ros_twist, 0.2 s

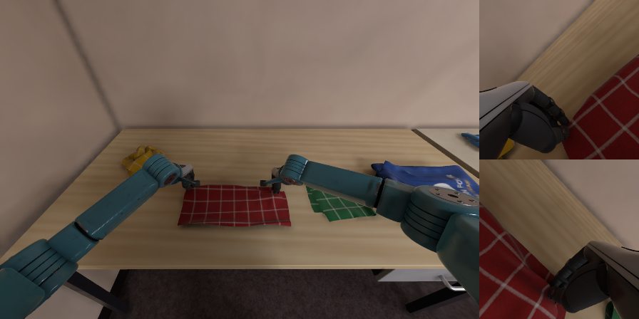R 627 -139 799, -3 0 -100, 100 0 -3, 0, tips 15 43 122, 18 56 125, 4 56 124. L 617 186 827, 4 0 -100, -100 0 -4, 0, tips 15 -45 121, 22 -57 125, 4 -55 123. Base. Head 0 40. Camera 165 0 1341, 77 0 -64, 0 -100 0

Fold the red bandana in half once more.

right_twist: {linear: {x: -0.021, y: -0.003, z: 0.089}, angular: {x: 0.00, y: -0.12, z: 0.00}}
right_gripper: {position: 0.000}
right_thumb: {thumb_x: 0.000, thumb_y: 0.000, thumb_z: 0.000}
right_index: {index_x: 0.000, index_y: 0.000, index_z: 0.000}
right_middle: {middle_x: 0.000, middle_y: 0.000, middle_z: 0.000}
left_twist: {linear: {x: -0.018, y: -0.005, z: 0.023}, angular: {x: 0.00, y: 0.00, z: 0.00}}
left_gripper: {position: 0.000}
left_thumb: {thumb_x: 0.000, thumb_y: 0.000, thumb_z: 0.000}
left_index: {index_x: 0.000, index_y: 0.000, index_z: 0.000}
left_middle: {middle_x: 0.000, middle_y: 0.000, middle_z: 0.000}
cmd_vel: {linear: {x: 0.000, y: 0.000}, angular: {z: 0.00}}
head: {pan: 0.00, tilt: 0.00}
